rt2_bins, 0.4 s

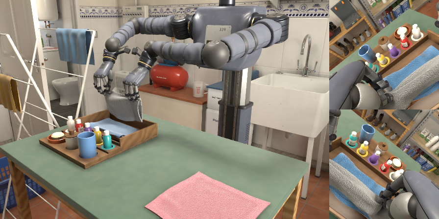R 429 -384 178, -12 10 -99, 99 11 -11, 0, tips 11 57 117, 21 52 126, 4 68 127, -12 64 122, -28 68 109. L 440 -212 179, -11 -10 -99, -99 13 10, 0, tips 18 -39 124, 22 -55 127, 5 -53 126, -13 -47 122, -28 -49 109. Base. Camera 1237 634 507, -73 -61 -32, -64 77 -1

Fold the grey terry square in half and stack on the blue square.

0 128 128 128 128 128 128 255 128 128 128 128 128 128 128 128 128 128 128 128 128 128 128 128 128 128 128 128 128 255 128 128 128 128 128 128 128 128 128 128 128 128 128 128 128 128 128 128
